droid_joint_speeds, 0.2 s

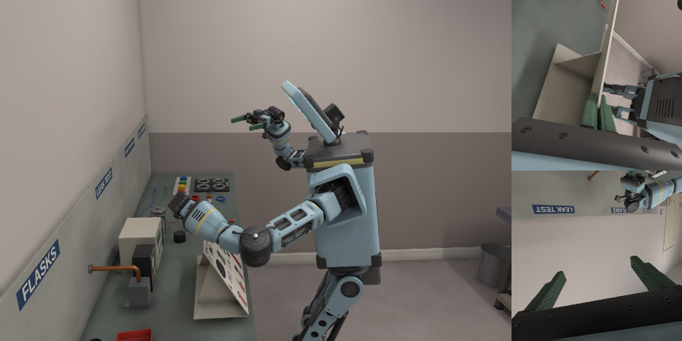R joints 71 42 -13 128 -100 64 10, 423 -146 1396, 58 81 -7, -81 57 -11, 110. L joints 74 48 -52 83 114 -96 -28, 470 234 1074, -24 -65 -72, -82 -25 51, 3. Torso joints 505. Base. Camera 52 1547 1776, 17 -93 -32, -98 -19 2

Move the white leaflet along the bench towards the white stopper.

[0.00, 0.00, 0.00, 0.00, 0.00, 0.00, 0.00, 0.00, 0.00, 0.01, 0.01, 0.02, 0.01, -0.01, 0.01, 1.00, 0.000, 0.000, 0.000, 0.00]
